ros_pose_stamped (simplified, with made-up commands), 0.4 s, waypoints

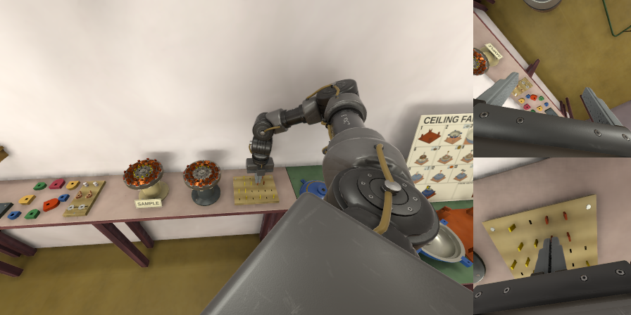R 411 -516 49, -1 0 -100, -67 -74 0, 2. L 586 242 497, 0 0 -100, 0 100 0, 110. Base. Head -46 43. Camera 111 -64 693, 51 -52 -69, -72 -69 0
right_pose: {position: {x: 0.4110, y: -0.5161, z: 0.0488}, orientation: {x: -0.932, y: 0.361, z: 0.004, w: 0.001}}
right_gripper: {position: 0.0015}
left_pose: {position: {x: 0.5856, y: 0.2421, z: 0.4974}, orientation: {x: 0.000, y: -1.000, z: -0.002, w: 0.001}}
left_gripper: {position: 0.1100}
base: {forward: 0.0000, left: 0.0000, turn_left: 0.000}
head: {pan: -0.804, tilt: 0.752}

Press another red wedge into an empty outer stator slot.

right_pose: {position: {x: 0.4099, y: -0.5135, z: 0.0622}, orientation: {x: -0.932, y: 0.362, z: 0.001, w: 0.000}}
right_gripper: {position: 0.0000}
left_pose: {position: {x: 0.5831, y: 0.2455, z: 0.4981}, orientation: {x: 0.000, y: -1.000, z: 0.000, w: 0.000}}
base: {forward: 0.0002, left: 0.0000, turn_left: 0.000}
